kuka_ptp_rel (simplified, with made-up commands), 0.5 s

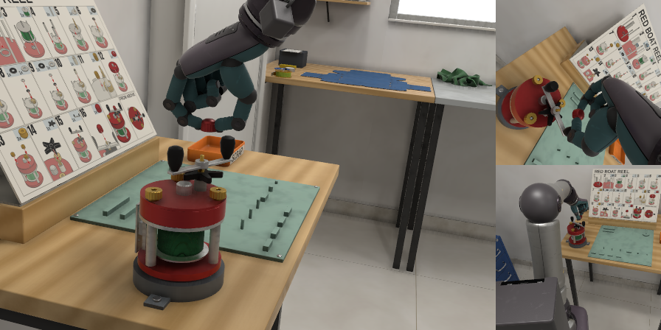R joints 20 13 15 93 -30 43 21, 569 -111 172, -7 -23 -97, 97 -26 -1, 5, tips 18 32 106, 18 60 108, 6 45 63, -10 43 56, -22 42 51. Torso joints 520. Base. Camera 588 554 339, -10 -95 -29, -99 8 8

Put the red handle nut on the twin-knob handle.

PTP_REL {A1 -1.75, A2 0.99, A3 -0.56, A4 1.08, A5 -2.92, A6 -0.41, A7 4.33}
GRIP(0.0)
